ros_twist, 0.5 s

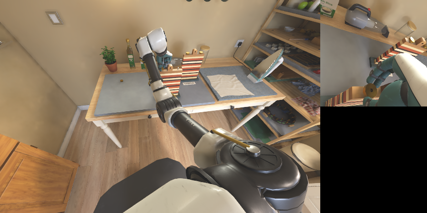R 619 -351 295, 0 0 -100, 65 -76 0, 23, tips 15 28 124, 24 65 125, 7 66 125, -10 43 56, -22 42 51. Base. Head -29 49. Camera 81 -40 666, 55 -31 -78, -48 -88 2

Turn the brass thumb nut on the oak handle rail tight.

twist: {linear: {x: 0.001, y: -0.002, z: -0.001}, angular: {x: 0.00, y: 0.00, z: 2.18}}
gripper: {position: 0.028}
thumb: {thumb_x: 0.000, thumb_y: -0.003, thumb_z: 0.000}
index: {index_x: 0.001, index_y: 0.003, index_z: 0.001}
middle: {middle_x: 0.000, middle_y: 0.002, middle_z: 0.000}
ring: {ring_x: 0.000, ring_y: -0.006, ring_z: 0.008}
little: {little_x: -0.001, little_y: -0.002, little_z: 0.006}
cmd_vel: {linear: {x: 0.000, y: 0.000}, angular: {z: 0.000}}
head: {pan: 0.00, tilt: 0.00}
